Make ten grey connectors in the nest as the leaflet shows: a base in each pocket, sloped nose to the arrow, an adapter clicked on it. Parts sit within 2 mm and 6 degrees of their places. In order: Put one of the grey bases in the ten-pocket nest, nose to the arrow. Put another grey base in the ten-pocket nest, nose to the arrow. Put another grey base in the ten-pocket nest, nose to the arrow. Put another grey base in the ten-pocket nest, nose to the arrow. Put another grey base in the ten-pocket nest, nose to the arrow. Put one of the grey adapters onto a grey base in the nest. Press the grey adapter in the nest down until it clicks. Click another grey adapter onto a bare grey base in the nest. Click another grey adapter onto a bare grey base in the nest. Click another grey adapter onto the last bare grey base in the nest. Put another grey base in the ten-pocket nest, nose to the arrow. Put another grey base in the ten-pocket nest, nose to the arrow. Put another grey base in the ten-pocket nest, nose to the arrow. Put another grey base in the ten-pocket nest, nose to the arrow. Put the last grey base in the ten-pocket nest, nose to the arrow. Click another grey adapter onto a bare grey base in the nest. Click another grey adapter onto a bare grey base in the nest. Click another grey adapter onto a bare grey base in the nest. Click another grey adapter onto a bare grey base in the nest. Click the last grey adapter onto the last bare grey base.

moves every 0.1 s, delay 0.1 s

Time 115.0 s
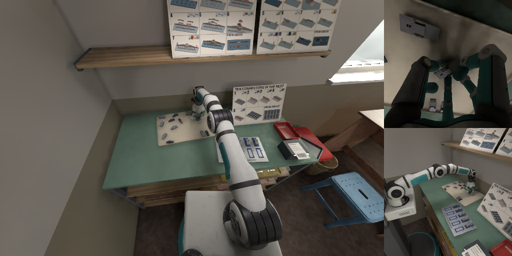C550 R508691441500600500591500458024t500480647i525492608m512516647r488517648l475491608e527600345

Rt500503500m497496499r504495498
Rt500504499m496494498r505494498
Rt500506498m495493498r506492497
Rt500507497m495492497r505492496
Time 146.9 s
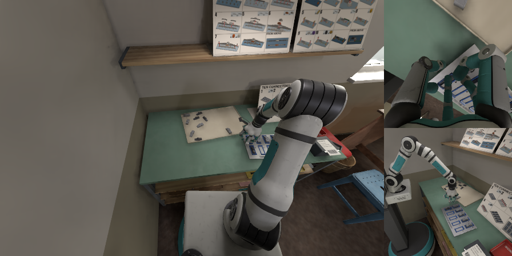C550 R587680380490600500598510484025t500480647i525492608m513517647r488517647l475491608e564548311

R455499544503518499500
R455499544504518500500
R455499544504518501500
R455499544504517501500
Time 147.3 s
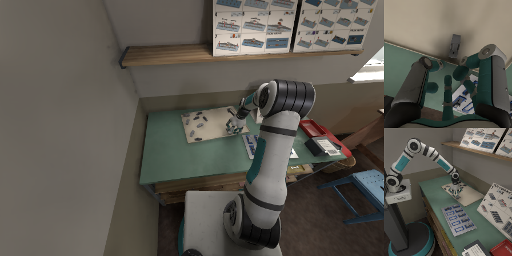C550 R570680397492600505592509461025t500480647i525492608m512517647r488517647l475491608e555552319

R455499545504517501500
R455499544504518501500
R455499544504518502500
R456499544504518502500
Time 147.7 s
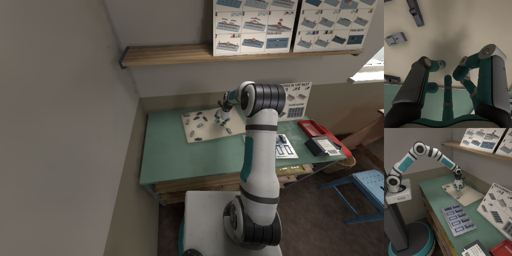C550 R548680419494599512576512437025t500480647i525492608m512517647r488517647l475491608e547560327

R457500544504517502500
R458500542504515502500
R461500539504513502500
R467500533503509501500
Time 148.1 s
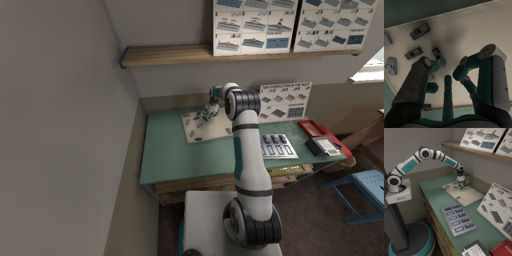C550 R529680438495598518558517421025t500480647i525492608m512517647r488517647l475491608e538572336

R472501528502506501500
R478502523
R483503518501501501500
R488503512
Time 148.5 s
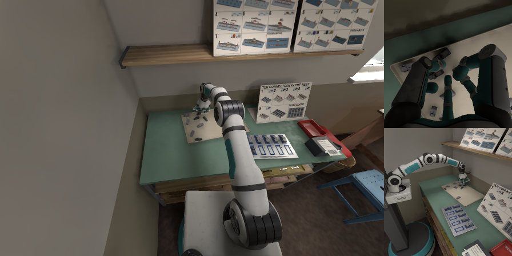C550 R516681451496598521550520415025t500480647i525492608m512517647r488517647l475491608e532587342

R492502507501500500500
R497500503
hold
hold
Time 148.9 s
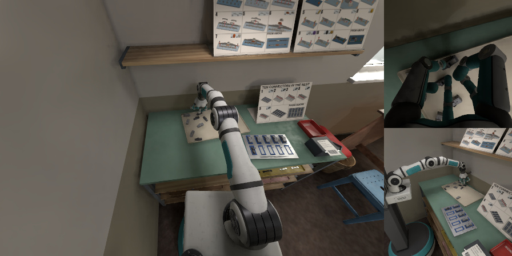C550 R512682455496598521549520415025t500480647i525492608m512517647r488517647l475491608e530595344

R501499499
hold
R501504499
R501511499
R501516498
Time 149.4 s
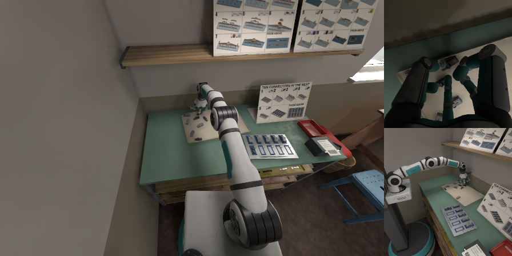C550 R512684455496598521549521416025t500480647i525492608m512517647r488517647l475491608e530595344

R501515499
R501511499
R501508498
R501504498
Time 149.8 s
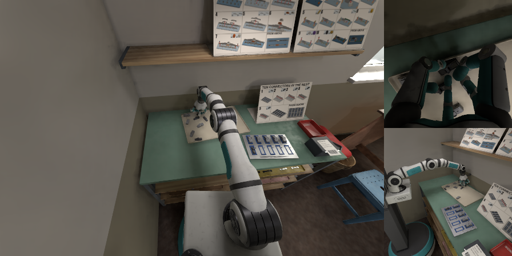C550 R512690455496598521549521416025t500480647i525492608m512517647r488517647l475491608e530599345

hold
hold
Rt500508500m496495500r504495500
Rt500512500
Rt500512500
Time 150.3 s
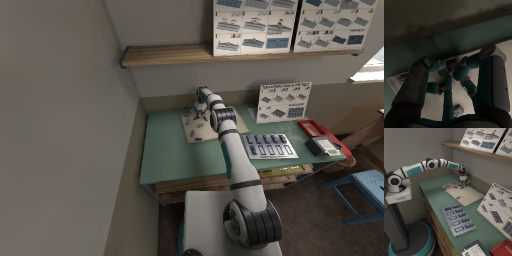C550 R512690455496597522549521416023t500480647i525492608m512516647r489516647l475491608e530599345

R501499499500501500500t500509499m498497499r502497499
Rt500507497m498495498r502494498
Rt500506494m497492497r503491497
Rt500500495m496489496r504488495
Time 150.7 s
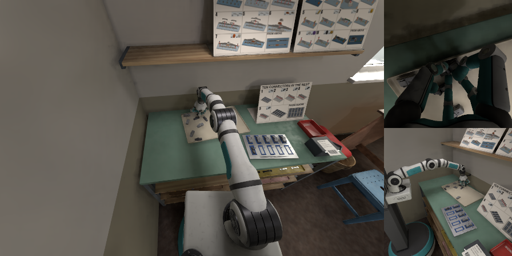C550 R512691455496598522549521415015t500487649i525492608m509514648r491515648l475491608e530599345

Rt500495496m496487494r505486493
Rt500498494m496487493r505486492
Rt500503494r504490493
hold
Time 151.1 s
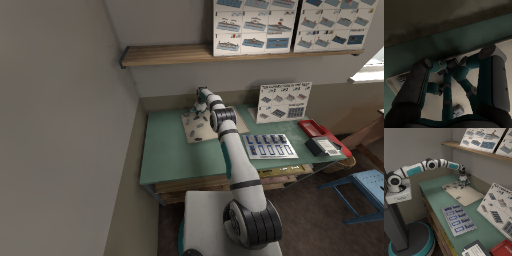C550 R512691455496598521549520415011t500480646i525492608m508507646r492507645l475491608e529599345

hold
hold
hold
hold
R501498499
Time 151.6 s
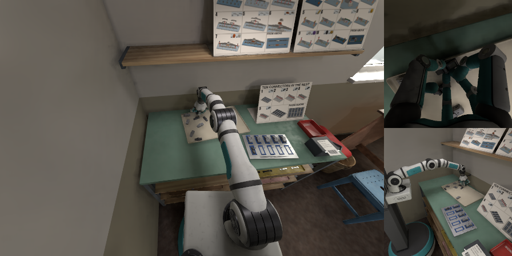C550 R512691455496598521549521415010t500479644i525492608m507506644r492504643l475491608e529599345

hold
hold
hold
R501492499
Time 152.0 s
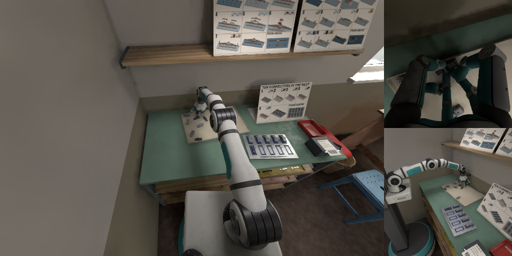C550 R512691455496598521549521415010t500478644i525492608m507506644r492504643l475491608e530599345

R501485499500499500500
R502479498500495499500
R505479495500489497500
R513482488499483495500
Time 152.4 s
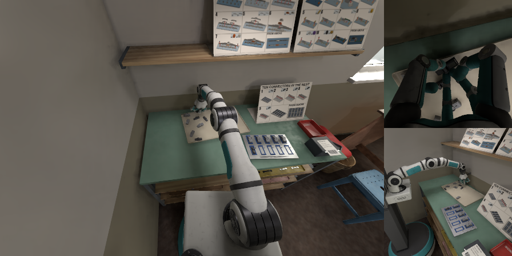C550 R512685455496598521553520418010t500478644i525492608m507505644r493504643l475491608e530597344

R521487480499477494500
R527492476498471493500
R530495473498466492500
R531497472497464491500
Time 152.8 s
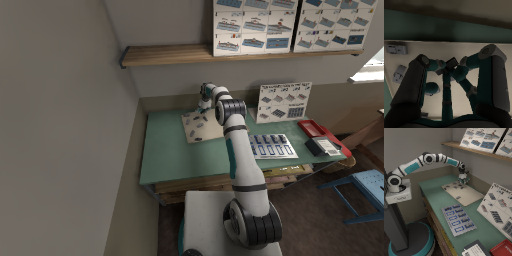C550 R521680447498598519581512443010t500478644i525492608m507505644r493504643l475491608e533584341

R531497472497463491500
R531499473497463492500
R531499473497463492500
R531499473496463492500
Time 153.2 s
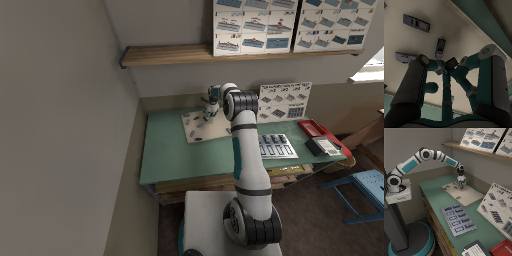C550 R534680435502599515600499494010t500478644i525492608m507505644r493504643l475491608e538572336

R531498472495463493500
R532499472495463493500
R531499473495463494500
R531499473495463494500
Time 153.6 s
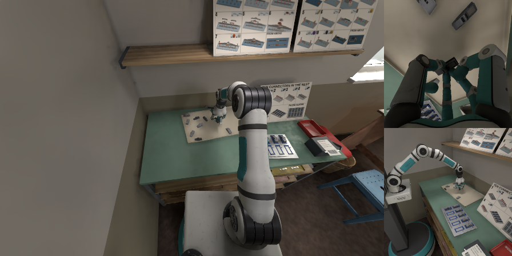C550 R548680424505599511587490548010t500478644i525492608m507505644r493505643l475491608e543564331

R531499473495463494500
R531499472495463494500
R531499472494463495500
R531498473493463495500
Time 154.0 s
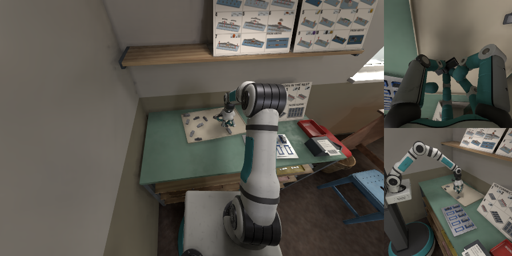C550 R561680412508599508548489587010t500478644i525492608m507505644r493505643l475491608e548558325

R531499473493463495500
R530499472493463496500
R530499472493463497500
R531499473492463497500
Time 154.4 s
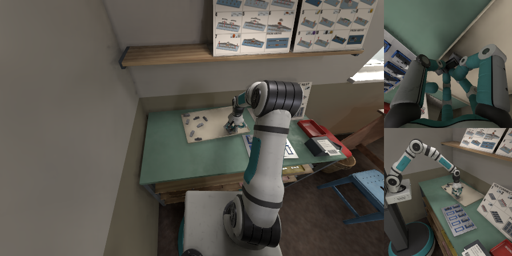C550 R574680401512599504495497600010t500478644i525492608m507505644r493505643l475491608e553554321

R531499473492463497500
R530499473492463497500
R530499473492463497500
R530499472492463498500
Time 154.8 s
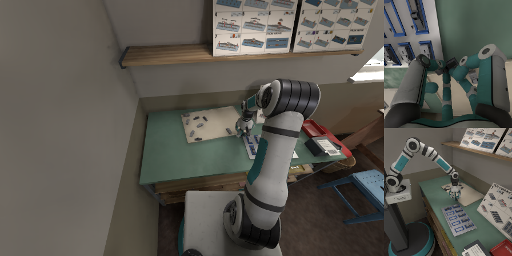C550 R587680389515599500443509582010t500478644i525492608m507505644r493505643l475491608e557551316

R530499472491463498500
R531500473491463498500
R530501473491464499500
R528501474491469500500
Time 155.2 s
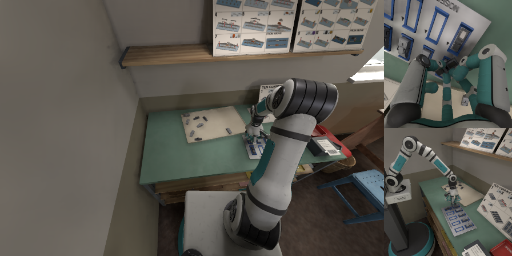C550 R600680378518598496409518538010t500478644i525492608m507505644r493505643l475491608e562548312

R526501476492474500500
R523503479494480499500
R519505482496486499500
R515506486498493500500
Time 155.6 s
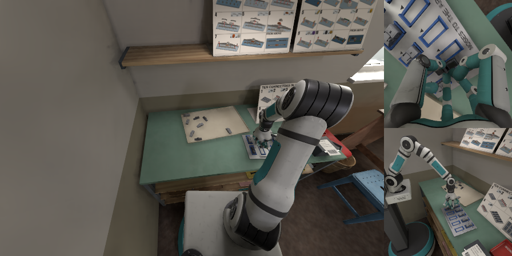C550 R610681369520598493402520505010t500478644i525492608m508505644r493505643l475491608e566547309

R512506489
R508505492
R505503495
R502501497
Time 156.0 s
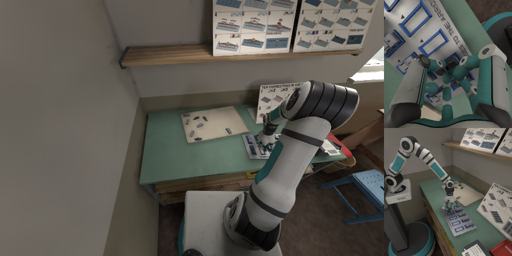C550 R616684364520598493402520498010t500478644i525492608m508505644r493505643l475491608e569548308

hold
hold
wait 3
R499500500
hold
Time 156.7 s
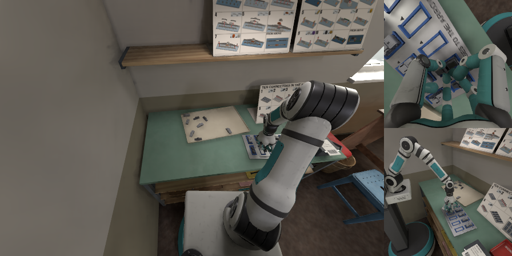C550 R616684364520598493402520498010t500478644i525492608m508505644r493505643l475491608e569548308

hold
hold
R499503499499498503500
R498507499497497506500
R498509499497498505500
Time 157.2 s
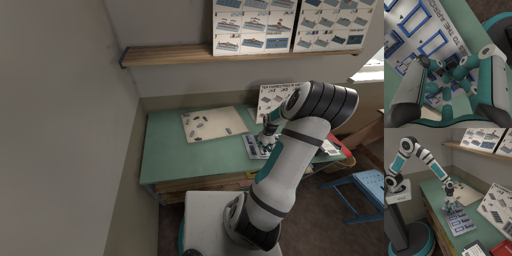C550 R616685364519598492402519497010t500478644i525492608m508505644r493505643l475491608e570549309

R498508500498498504500
R498506499
R499505499
R500503499
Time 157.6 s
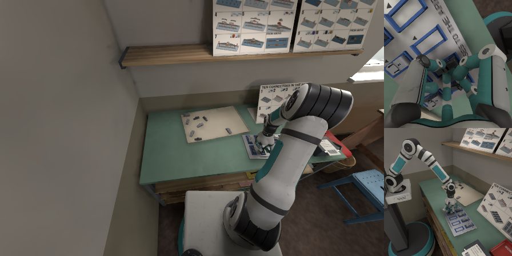C550 R614689364513599489401513494010t500478644i525492608m508505644r493505643l475491608e572552311

hold
R500500499
hold
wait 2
Rt500495504m505507500r495507500
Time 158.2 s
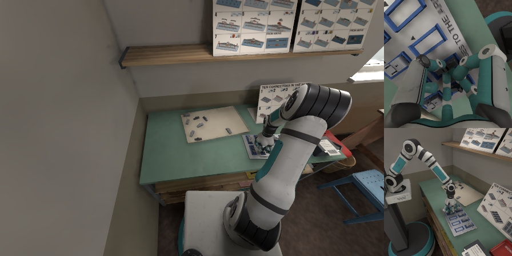C550 R614690364513599489401513494010t500478644i525492608m507505644r493505643l475491608e572552312

Rt500492506
Rt500491507
Rt500497502m504507500r496507500
Rt500503498m505509501r495510502
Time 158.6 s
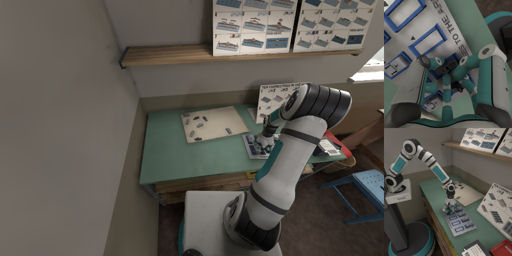C550 R614690364513599489401513494024t500471650i525492608m511511644r489510643l475491608e572552312

Rt500505496m503508502r497509503
Rt500504497r498506503
Rm500502502r500502502
Rr500502503
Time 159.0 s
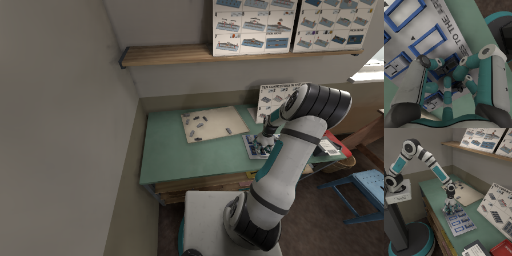C550 R615690364513599489401513494033t500475647i525492608m515519646r486518645l475491608e572552312

Rr500503503
Rr500504503
Rr499506504
R500499499r498508503
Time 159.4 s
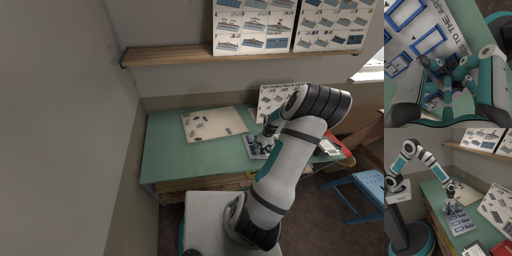C550 R615689364513599490401513494032t500475647i525492608m515520647r486518646l475491608e572552312

R500491498r497509503
R498482499500501500500r496510502
R490477501500504500500r498502499
R478480504500508500500r501496498
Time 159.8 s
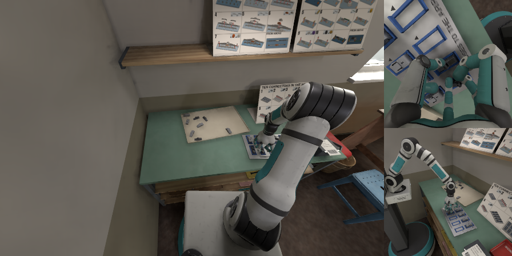C550 R614685364513599490401513495038t500475647i525492608m515520647r484527649l475491608e571550310

R464487508501514500500m499500500r502494498
R454493510501519500500r502495499
R447497511501524500500
R442498513501528500500
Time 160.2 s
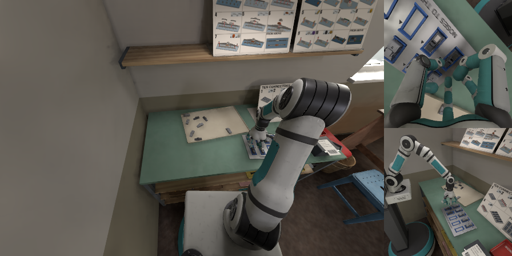C550 R597680368511599488403513518034t500476647i525492608m514520647r485521647l475491608e564546308

R440499513500529500500
R440499513500530500500
R440500513500530500500
R440500514500530500500
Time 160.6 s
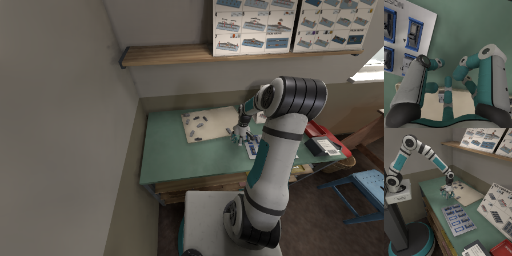C550 R572680374506599485420514558033t500476647i525492608m514520647r486520647l475491608e554546311

R441499514499530500500
R441499513499530500500
R440500513498530499500
R441500513498529499500
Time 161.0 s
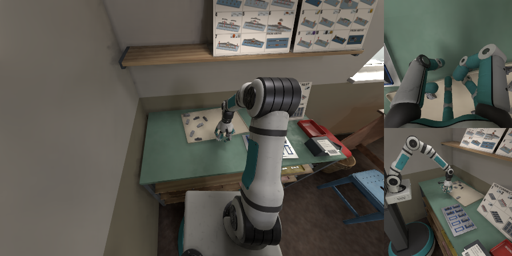C550 R546680379501598482452516586033t500476647i525492608m514520647r486520647l475491608e545548315

R444500513498525499500
R449500512498521499500
R455501510499516500500
R461502509499512500500
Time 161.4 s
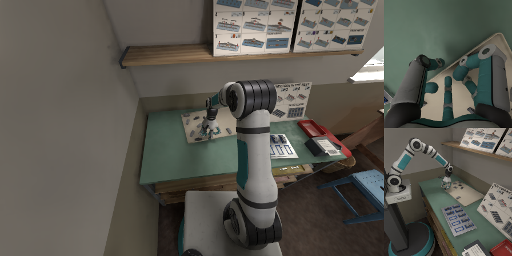C550 R522680385497598479485521597033t500476647i525492608m514520647r486520647l475491608e536553320

R469502507
R476503505500502501500
R484503503
R490503502
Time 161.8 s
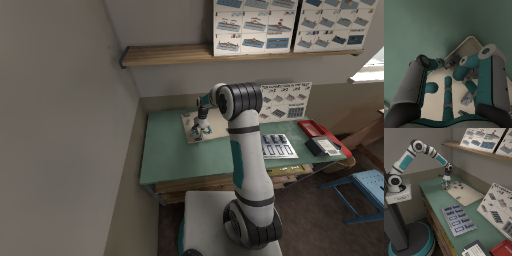C550 R509681388495597478493521597033t500476647i525492608m514520647r486520647l475491608e530557323

hold
hold
R501499499
hold
R501500499
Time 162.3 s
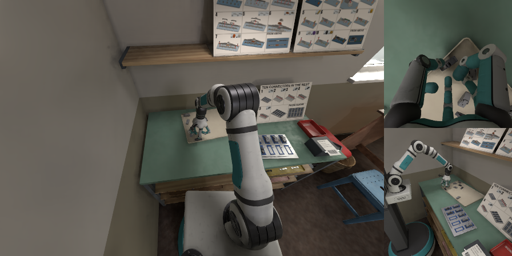C550 R507682388495598479493521598033t500476647i525492608m514520647r486520647l475491608e528558324

R501507499
R501515498
R501517498
R501514499
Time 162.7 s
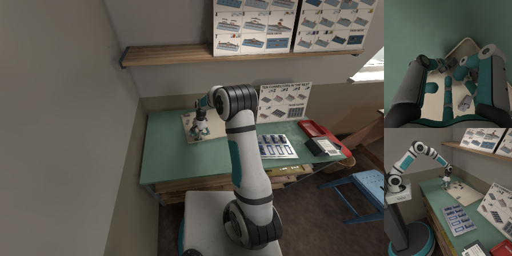C550 R507687388495597478493521597033t500476647i525492608m514520647r486520647l475491608e528559325

R501509499
R501506499
hold
R501500499
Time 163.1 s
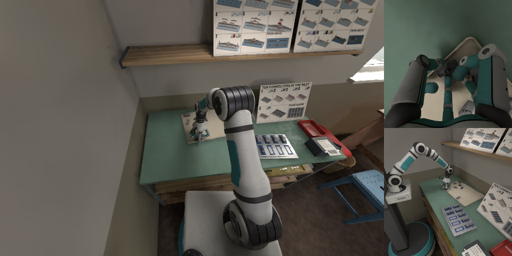C550 R507691388495597478493521597033t500476647i525492608m514520647r486520647l475491608e528562327

hold
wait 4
R502499499
hold
hold
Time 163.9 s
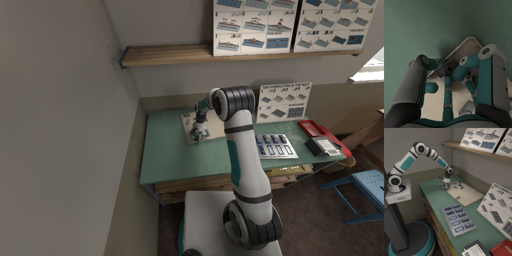C550 R507691388494598479493521598033t500476647i525492608m514520647r486520647l475491608e528562327

hold
Rt500510500m495493500r505493500
hold
Rt500512499m495493500r505492500
Rt500515497r503495499
Rt500517495
